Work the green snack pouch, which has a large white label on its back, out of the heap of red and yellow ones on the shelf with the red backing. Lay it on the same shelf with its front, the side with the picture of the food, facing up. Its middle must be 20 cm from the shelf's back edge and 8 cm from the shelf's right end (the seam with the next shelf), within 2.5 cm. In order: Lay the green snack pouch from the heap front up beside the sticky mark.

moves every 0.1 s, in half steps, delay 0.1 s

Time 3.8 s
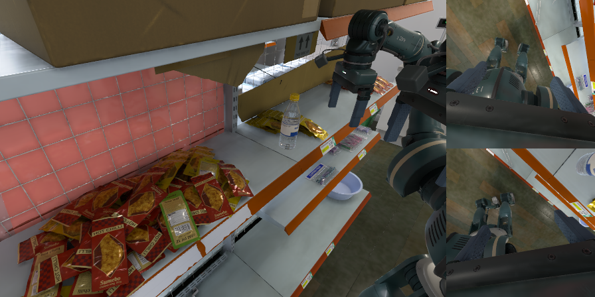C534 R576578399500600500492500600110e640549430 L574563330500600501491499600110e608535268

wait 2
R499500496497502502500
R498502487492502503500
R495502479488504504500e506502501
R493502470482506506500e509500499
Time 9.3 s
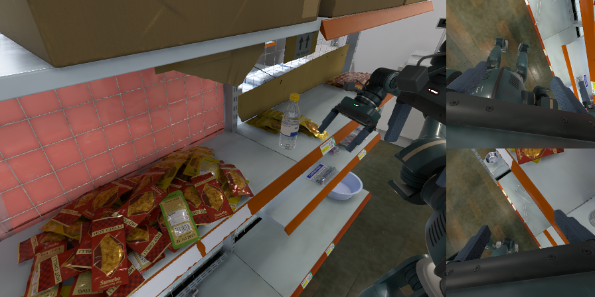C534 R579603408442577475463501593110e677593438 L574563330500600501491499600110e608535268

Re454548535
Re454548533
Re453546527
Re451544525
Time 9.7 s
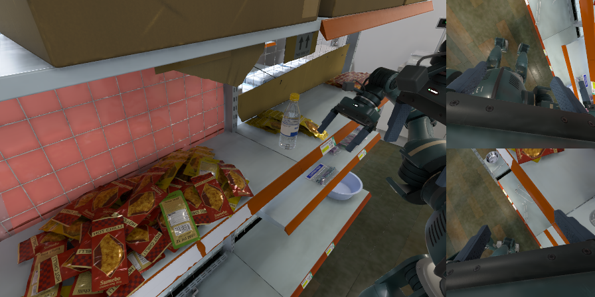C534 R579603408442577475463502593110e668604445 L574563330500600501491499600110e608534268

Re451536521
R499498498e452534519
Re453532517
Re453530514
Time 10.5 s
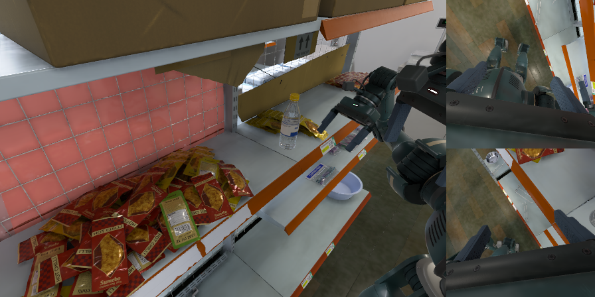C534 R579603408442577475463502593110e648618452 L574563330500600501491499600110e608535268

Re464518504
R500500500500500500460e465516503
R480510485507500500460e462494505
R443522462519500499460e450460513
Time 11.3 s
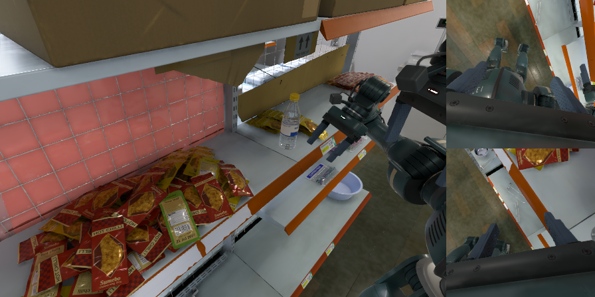C534 R565609399444582487462488592074e628610456 L574563330500600501491499600110e608534268

R410532439526500499460
R413532440526500499466
R414532441526498499500e383438443
R412532442528498497500
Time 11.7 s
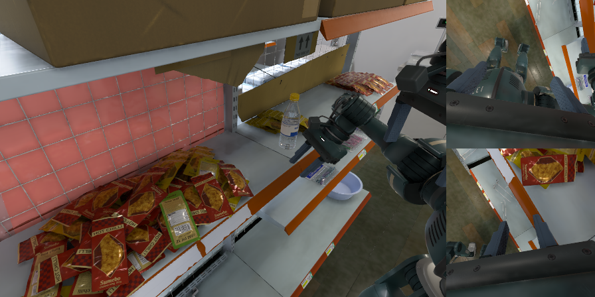C534 R547615386446584503461471588038e603593450 L574563330500600501491499600110e608535268

R412530442526498499500
R411532438526498499500
R411532441528498497500
R411530441528498497500
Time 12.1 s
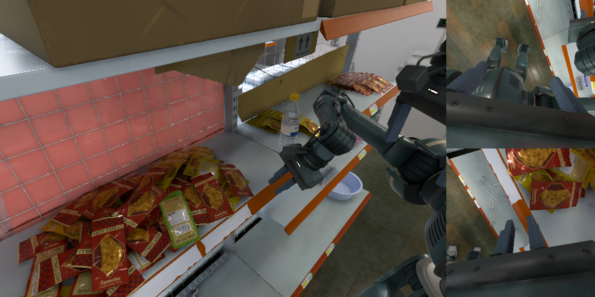C534 R529622374447583519459456580022e580584435 L574563330500600501491499600110e608535268

R411530441526498499500e425488396
R411530441526498499500e434492390
R411530441526500499500e441500387
R413530440526498499500
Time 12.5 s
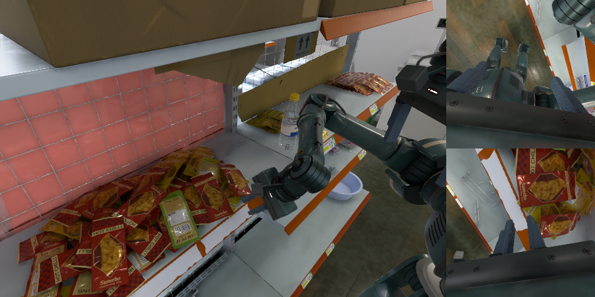C534 R510628362449579535457442569022e564582413 L574563330500600501491499600110e608535268

R413530440528498497500
R413528440528498497500
R423526447523498498500
R441520459516498498500
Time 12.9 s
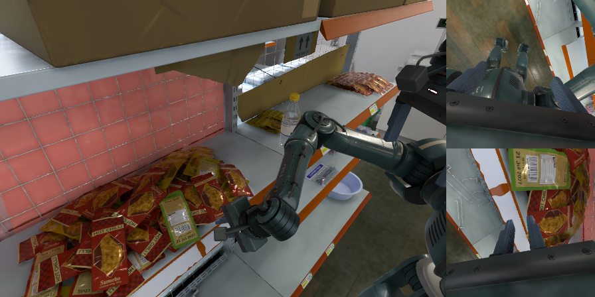C534 R492634350450571550456430556022e555585388 L574563330500600501491499600110e608535268

R463512475510498500500
hold
hold
hold
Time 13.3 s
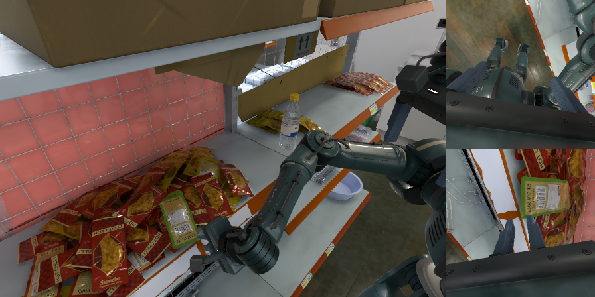C534 R483637344450567555455426549022e553590375 L574563330500600501491499600110e608535268

R497504500
R484516502
R475526506
R474524511
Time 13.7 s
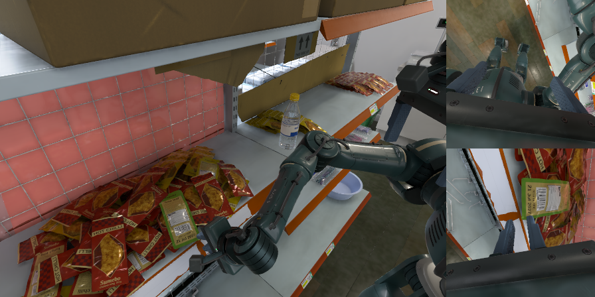C534 R482638344450567555455426550022e553591374 L574563330500600501491499600110e608535268

R479510515
R486498515
R489490513
R490484510506500505500
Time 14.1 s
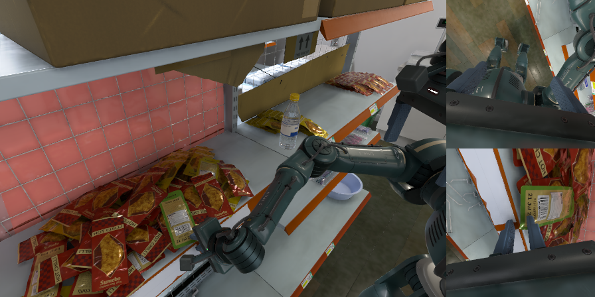C534 R478641347450567555455426550022e552593374 L574563330500600501491499600110e608535268

R490482510513500511491e503488490
R491484509519500516500
R493486507521500519500
R497494502521500519497
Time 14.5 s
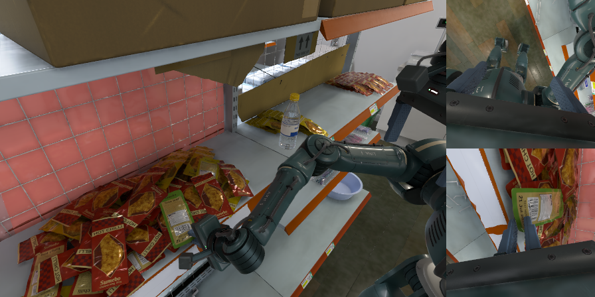C534 R476637349446559560460419544013e553591372 L574563330500600501491499600110e608535268

R497498502518500519500
R498500501511500512500
hold
R500500500
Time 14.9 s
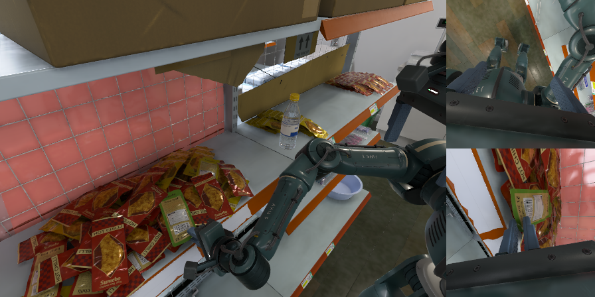C534 R475637349440544566470410533011e553593370 L574563330500600501491499600110e608535268

hold
R500500500500500500503
hold
hold
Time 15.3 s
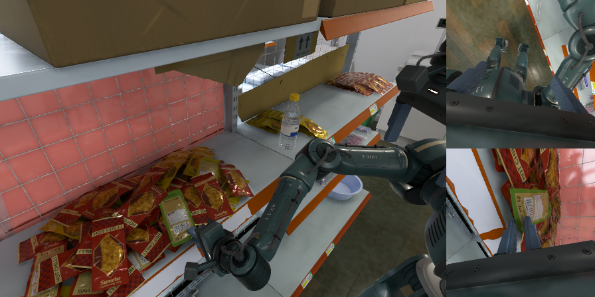C534 R475637349439544566470410533014e553593370 L574563330500600501491499600110e608535268

R500500500500500500496
hold
R500500500500500500497
hold
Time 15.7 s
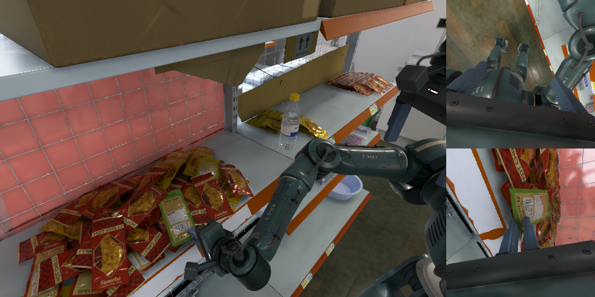C534 R475637349439544566470410533006e553593370 L574563330500600501491499600110e608535268

R500500500500500500497
hold
hold
hold
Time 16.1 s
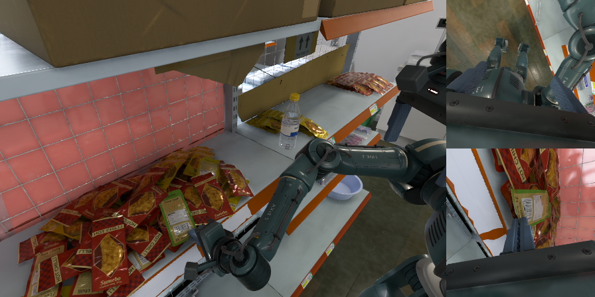C534 R475637349439544566470410533002e553593370 L574563330500600501491499600110e608535268

R498494501
R497474502504500502506
R498454504506502505500
R498442504507502507500
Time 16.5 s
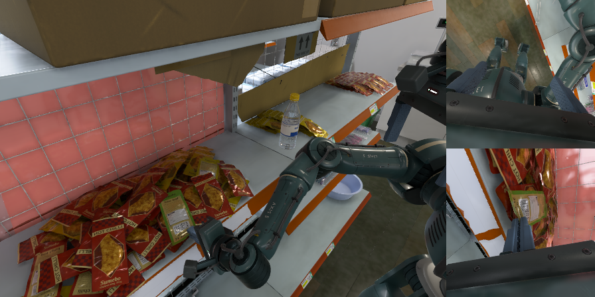C534 R475633349439542567471409531002e553592370 L574563330500600501491499600110e608535268

R498438504506500505500
R497430502
R498426501502500503500e510460497
R500422500
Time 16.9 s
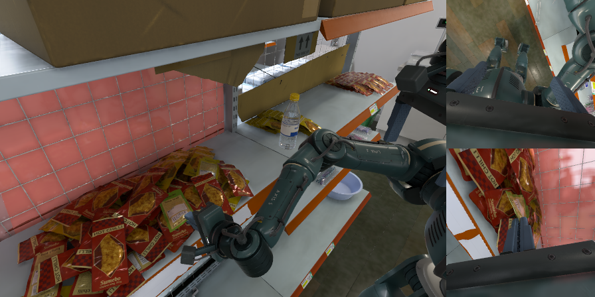C534 R474620350438538568474408528002e554586370 L574563330500600501491499600110e608535268

R504422495500500500500
R510426490
R516428484498500497500
R523432476497502495500
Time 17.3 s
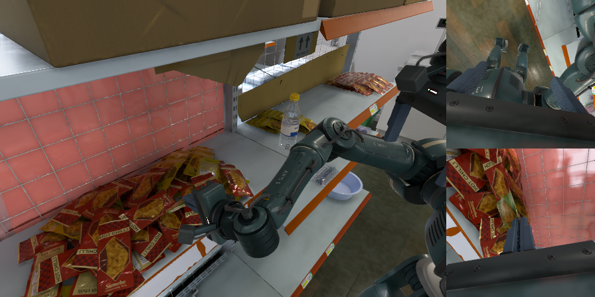C534 R475604349438538568474408528002e557578369 L574563330500600501491499600110e608534268

R526438474497502495500
R524452475496500498500
R517466483
R510482493499500498500
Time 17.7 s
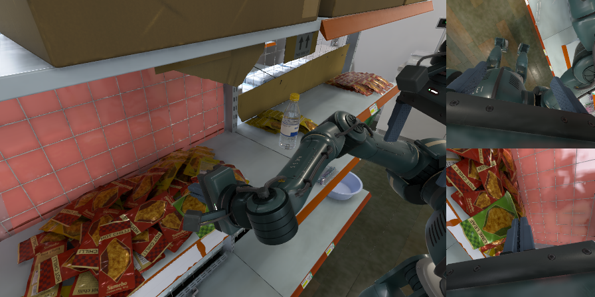C534 R480592344439542567472409531002e560573366 L574563330500600501491499600110e608534268

R502496499
Re505494497
hold
hold
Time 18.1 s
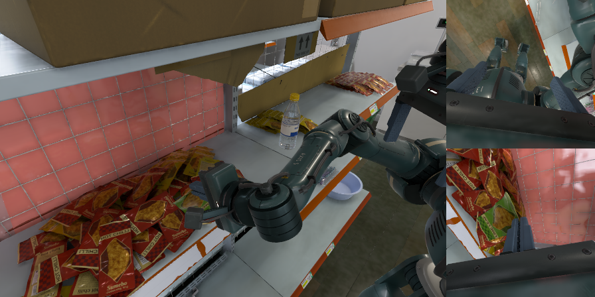C534 R481591343439542567471409531002e561571365 L574563330500600501491499600110e608535268

hold
hold
hold
hold
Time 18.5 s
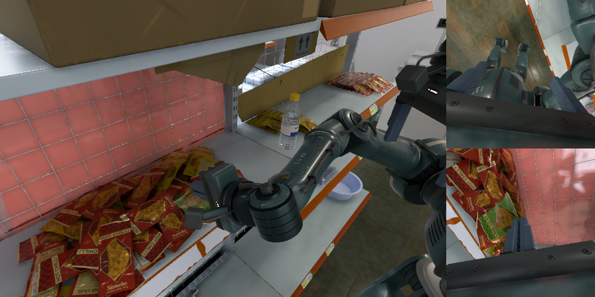C534 R481591343439543567471410531002e561571365 L574563330500600501491499600110e608535268

hold
R521502522509490481500
R539504544516482461500
R546504558519478452500
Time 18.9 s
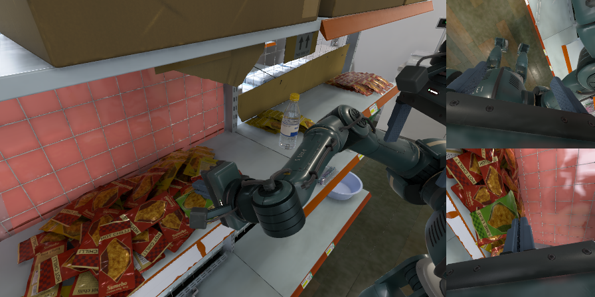C534 R484591346440545566462411526002e561570368 L574563329500600501491499600110e608535268

R548504557521478450500
R548504554521476450500e524464564
R548504554519476452500e529462558
R550504556519478452500e530468552
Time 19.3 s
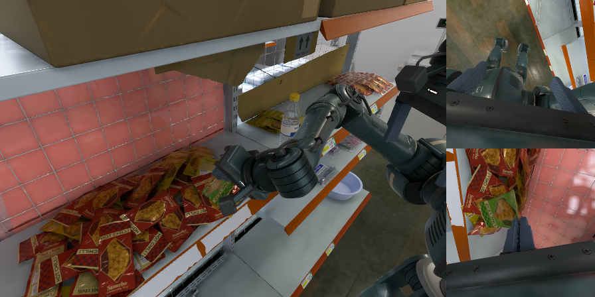C534 R493592357446555564431428504002e564564383 L574563330500600501491499600110e608535268

R548506557521478450500e531470547
R548504557522478452500e530474545
R550502556522478452500e527484547
R548504557521476450500e527488545
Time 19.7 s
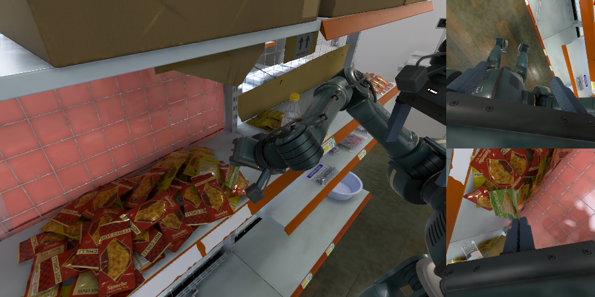C534 R504593369456562564412456482002e570557394 L574563330500600501491499600110e608534268

R546502558521474450500e535480542
R544502557519472454500e535482542
R541500557520472456500e531492547
R537502559519470454500e528500549
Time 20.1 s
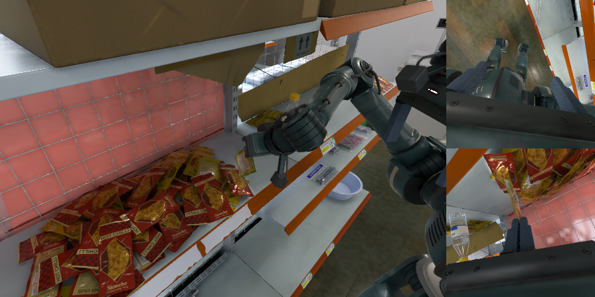C534 R513594381465566566409491460002e577554403 L574563330500600501491499600110e608535268

R535502559517468456500
R535502559517468456500
R535500559519468457500
R535500559520468456500
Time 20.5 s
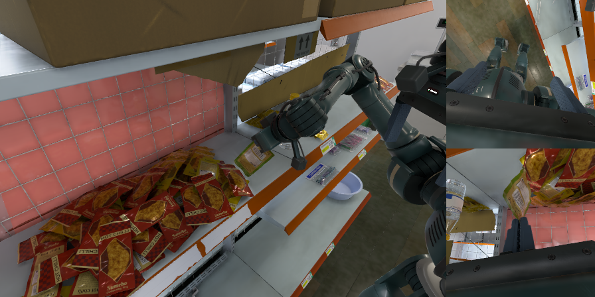C534 R521594394471568567423525441002e583555414 L574563330500600501491499600110e608535268

R537500559519468454500
R537500559517468456500
R536500560517468456500
R531500561519468457500e535512539
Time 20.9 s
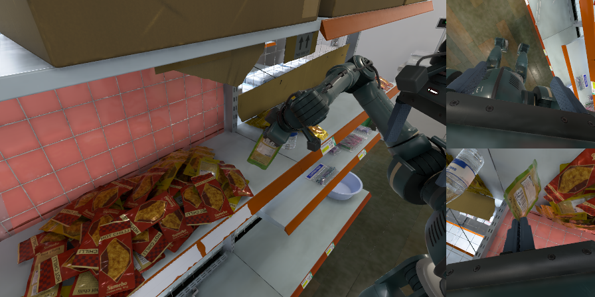C534 R529594406476567570451553431002e589557424 L574563330500600501491499600110e608535268

R525502566517470458500e531520539
R511504573516472464500
R495506585514476468500
R480508596513478473500
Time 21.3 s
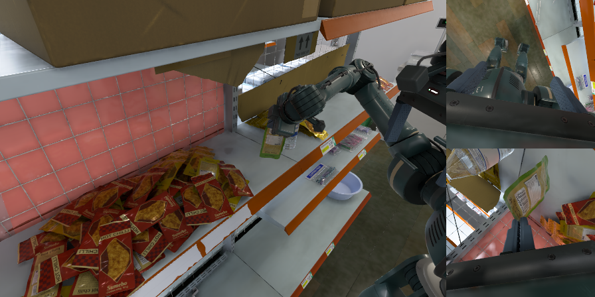C534 R532595421479565573483571432002e596562433 L574563330500600501491499600110e608535268

R469510601511480477500
R466512603510482480500e510546535
R465514599510482480500e505548531
R469522584511484485500
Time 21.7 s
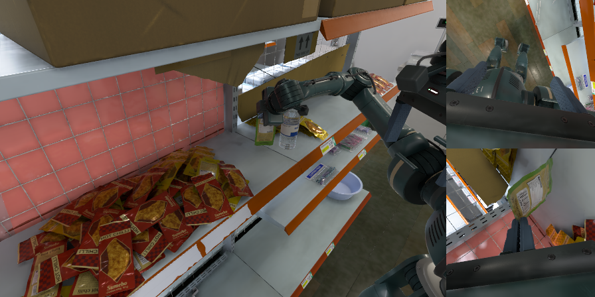C534 R526597442480563575504577436002e600570441 L574563330500600501491499600110e608535268

R475530562511488487500e510506507
R486542535510492493500e508498501
R496552508508496497500e500518507
R503564483e490542514
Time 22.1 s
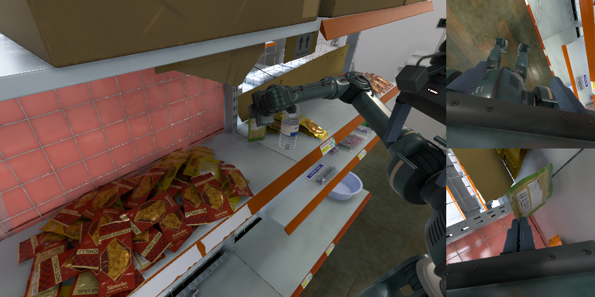C534 R522605453479560577515580442002e601574443 L574563330500600501491499600110e608535268

R508566467e484544512
R511562457500498500500e485532506
R513558453
R512556455496500498500
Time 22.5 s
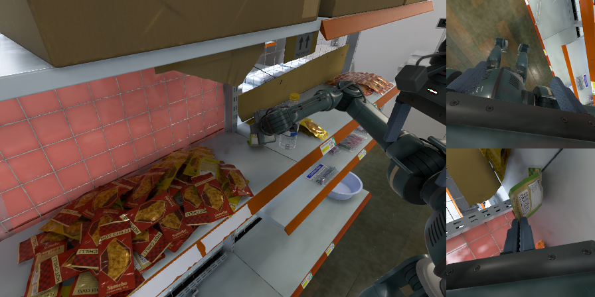C534 R524618446478559578516581443002e599582445 L574563330500600501491499600110e608535268

R511556457493500497500
R511554460492500499500
R511552460490500497500
R510546466488500497500
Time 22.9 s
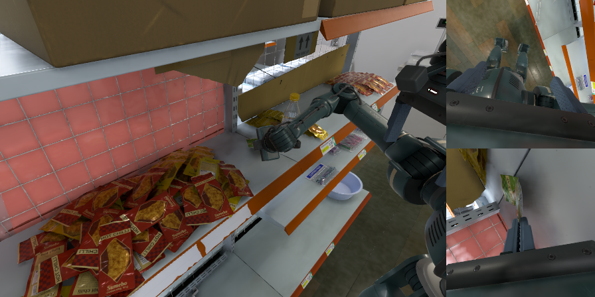C534 R526629438479562575517578440002e595583444 L574563330500600501491499600110e608535268

R508544470486500498500
R505534479488500497500
R504524485490500497500
R501514492493500497500
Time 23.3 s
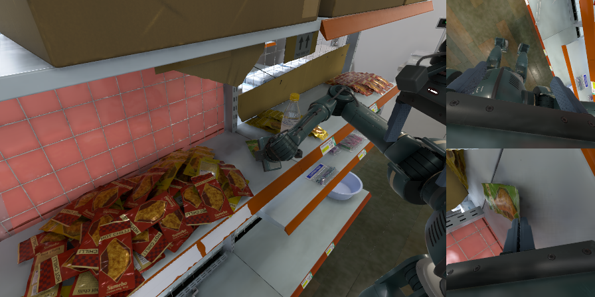C534 R528637432480569570519573434002e593585444 L574563330500600501491499600110e608535268

hold
hold
hold
hold
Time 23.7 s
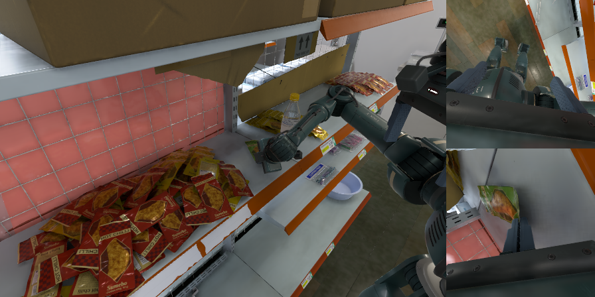C534 R528639431481571568519571432002e592585444 L574563330500600501491499600110e608535268

hold
hold
hold
hold
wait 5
